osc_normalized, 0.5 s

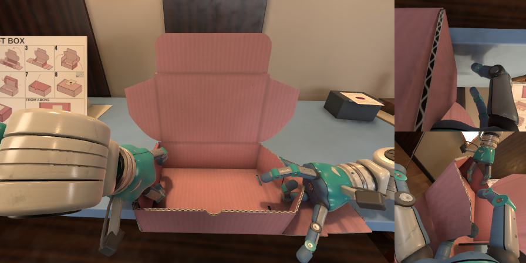R 377 -124 866, -1 97 -25, 99 5 16, 126, tips 0 -99 105, 48 0 123, 0 99 106, 17 0 74. L 406 110 878, 67 -2 -74, -52 71 -48, 57, tips 0 35 123, 33 0 123, 0 -35 123, -36 0 123. Base. Head 2 31. Camera 163 2 1128, 85 2 -52, 3 -100 0

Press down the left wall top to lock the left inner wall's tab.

[-0.002, 0.000, 0.001, 0.000, 0.000, 0.000, -1.00, 0.000, 0.000, 0.000, 0.000, 0.000, 0.000, 0.000, -0.032, 0.038, 0.035, 0.000, 0.027, 0.001, 0.012, -0.036, 0.000, 0.000, 0.000, 0.11, 0.000, 0.000, 0.000, 0.017, 0.000, 0.007, 0.000, 0.000, 0.000, 0.000, 0.000, 0.000, 0.000, 0.000, 0.000, 0.000, 0.000]
